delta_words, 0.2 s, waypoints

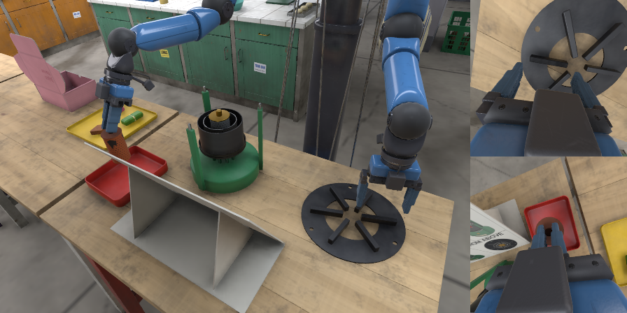R -376 443 679, -34 87 -37, -73 0 68, 14. L 320 579 480, -3 99 -11, -97 0 25, 94. Base. Camera 639, -4 65 76, 100 7 0

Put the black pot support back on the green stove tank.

R right 0 close 14 L left 4 down 14 near 9 tipaway 4 tipright 1 B500500500
